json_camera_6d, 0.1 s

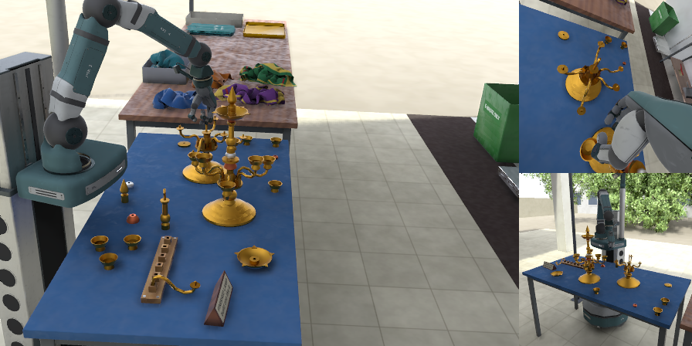R -205 -161 1902, -35 93 4, 58 19 79, 9, tips 17 29 106, 18 64 108, 6 43 74. Base. Camera 931, 4 -91 -42
{"arm": {"position": [-0.205, -0.161, 1.902], "rotation": [-0.731, -0.303, 0.611, 0.584, 0.185, 0.790], "gripper": 0.009, "thumb": [0.017, 0.029, 0.106], "index": [0.018, 0.064, 0.108], "middle": [0.006, 0.043, 0.074]}, "base": [0.000, 0.000, 0.000]}

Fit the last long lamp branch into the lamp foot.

{"arm": {"position": [-0.218, -0.141, 1.843], "rotation": [-0.755, -0.284, 0.591, 0.553, 0.209, 0.807], "gripper": 0.009, "thumb": [0.018, 0.029, 0.106], "index": [0.018, 0.064, 0.108], "middle": [0.006, 0.043, 0.075]}, "base": [0.000, 0.000, 0.000]}
